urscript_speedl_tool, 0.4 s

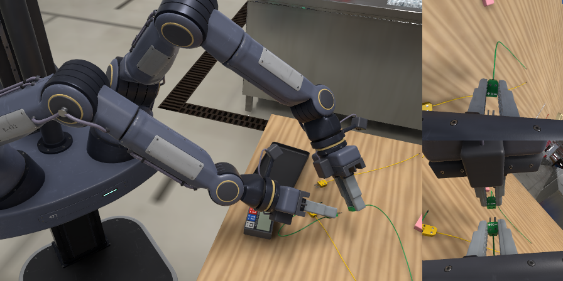R 234 636 556, 94 35 -1, 24 -66 -71, 15. L 296 636 577, 41 74 -53, 23 -65 -73, 16. Camera 726, 0 63 78, 100 0 0

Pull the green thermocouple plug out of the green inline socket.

speedl(in_tool([0.000, 0.001, -0.002, 0.00, 0.00, 0.00]), a=5) # right
rq_move(255) # right
speedl(in_tool([0.002, -0.020, 0.010, 0.08, -0.22, 0.57]), a=5) # left
rq_move(254) # left
